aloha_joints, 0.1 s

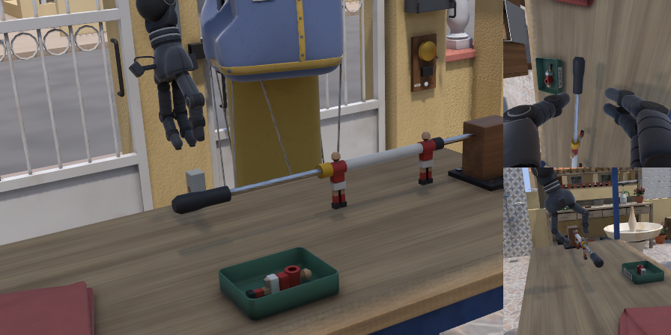R joints 110 46 -115 92 -60 5 -64, 935 -315 1024, 33 15 -93, -87 -33 -36, 59, tips 0 -42 176, 15 40 178, -15 40 178. Torso joints 692. Camera 2247 -328 1378, -95 9 -31, 12 99 -7
[1.922, 0.795, -2.000, 1.601, -1.039, 0.095, -1.109, 0.39, 0.000, -0.042, 0.176, 0.015, 0.040, 0.178, -0.015, 0.040, 0.178, 0.692]

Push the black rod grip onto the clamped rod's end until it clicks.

done
